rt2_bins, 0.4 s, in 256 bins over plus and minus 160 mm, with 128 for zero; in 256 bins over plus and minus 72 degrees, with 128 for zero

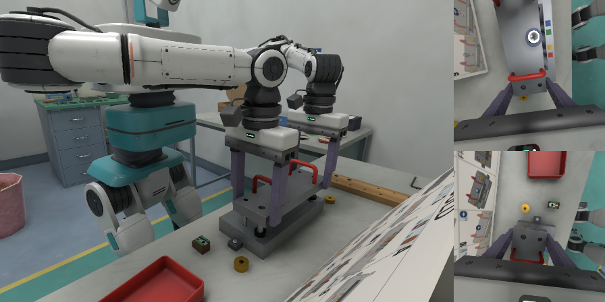R 513 -155 86, 0 0 -100, -98 20 0, 81. L 555 49 87, 0 0 -100, -98 20 0, 81. Base. Camera 699 -528 344, -53 78 -32, 82 57 1

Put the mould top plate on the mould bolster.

0 128 128 110 128 128 128 113 128 128 110 128 128 128 113 128 128 128
